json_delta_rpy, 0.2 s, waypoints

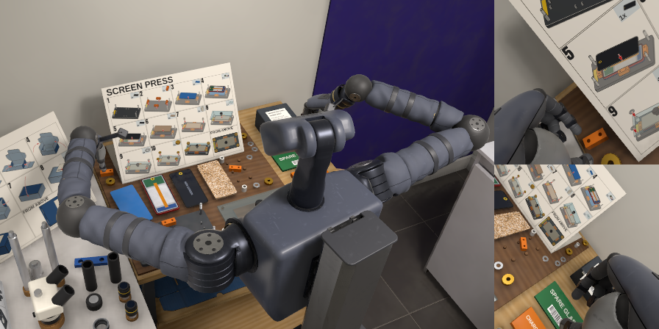R 400 -340 231, 1 -1 -100, 97 26 0, 15, tips 15 26 124, 15 67 125, 6 43 74, -10 40 66, -22 39 59. L 716 203 80, -5 -13 -99, -95 31 0, 15, tips 15 -26 124, 15 -67 125, 6 -44 74, -10 -40 66, -21 -39 60. Base. Camera -543 631 1311, 58 -45 -68, -56 -83 7

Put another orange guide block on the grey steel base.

{"right": {"position": {"x": -1.0, "y": -0.7, "z": 0.1}, "rotation": {"roll": 0.3, "pitch": 0.1, "yaw": 0.4}, "thumb": {"thumb_x": -0.2, "thumb_y": 0.1, "thumb_z": -0.2}, "index": {"index_x": -0.2, "index_y": 0.4, "index_z": 0.0}, "middle": {"middle_x": -0.2, "middle_y": -0.1, "middle_z": -0.2}, "ring": {"ring_x": -0.1, "ring_y": 0.4, "ring_z": -0.9}, "little": {"little_x": 0.9, "little_y": 0.1, "little_z": 0.0}}, "left": {"position": {"x": 18.3, "y": -5.1, "z": -12.0}, "rotation": {"roll": -0.2, "pitch": -0.5, "yaw": -0.1}, "grip": 0.16, "thumb": {"thumb_x": 0.5, "thumb_y": 0.0, "thumb_z": 0.4}, "index": {"index_x": -0.2, "index_y": -0.5, "index_z": 0.0}, "middle": {"middle_x": -0.1, "middle_y": 0.2, "middle_z": 0.5}, "ring": {"ring_x": -0.4, "ring_y": -0.1, "ring_z": -0.5}, "little": {"little_x": 0.0, "little_y": 0.4, "little_z": 0.2}}}
